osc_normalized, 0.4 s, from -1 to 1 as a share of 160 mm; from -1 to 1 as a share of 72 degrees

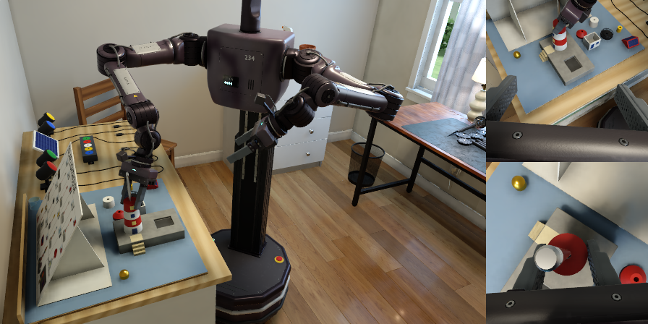R 587 -178 149, 48 -5 -87, -12 -99 -1, 43. L 491 129 364, 17 -75 -63, -98 -19 -4, 110. Base. Camera 1403 462 879, -82 -28 -50, -35 94 5

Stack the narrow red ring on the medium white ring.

[-0.002, 0.005, 0.001, -0.005, -0.001, -0.004, -0.15, 0.000, 0.000, 0.000, 0.000, 0.000, 0.000, -1.00, 0.000, 0.000, 0.000]
